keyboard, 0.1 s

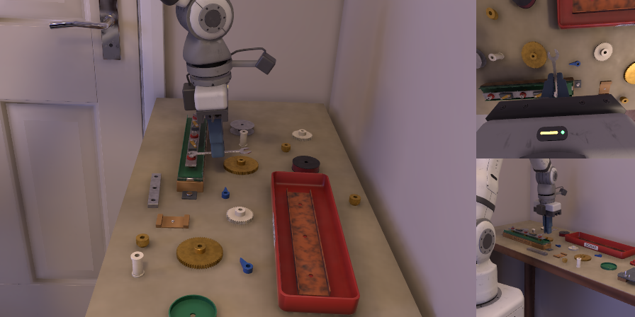R -16 381 761, 11 99 4, 2 4 -100, 6. Base. Camera 444, 2 47 89, 100 -5 0

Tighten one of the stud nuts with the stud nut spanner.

> a1 s5 e7 x6
